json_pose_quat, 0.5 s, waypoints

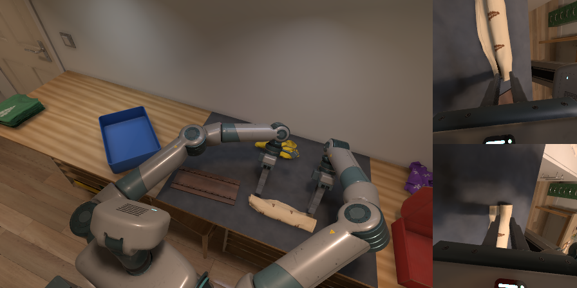R 583 -368 969, -54 -8 -84, -83 -12 55, 24. L 551 -152 969, -54 -7 -84, -83 -13 55, 24. Base. Camera -1 -242 1820, 59 33 -74, 52 -85 3
{"right": {"position": [0.583, -0.368, 0.969], "rotation": [0.217, 0.725, -0.626, -0.186], "gripper": 0.024}, "left": {"position": [0.551, -0.152, 0.969], "rotation": [0.214, 0.726, -0.625, -0.189], "gripper": 0.024}, "base": [0.000, 0.000, 0.000]}

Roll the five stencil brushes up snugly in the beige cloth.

{"right": {"position": [0.587, -0.367, 0.974], "rotation": [0.201, 0.729, -0.630, -0.174]}, "left": {"position": [0.554, -0.152, 0.973], "rotation": [0.200, 0.731, -0.629, -0.176]}}
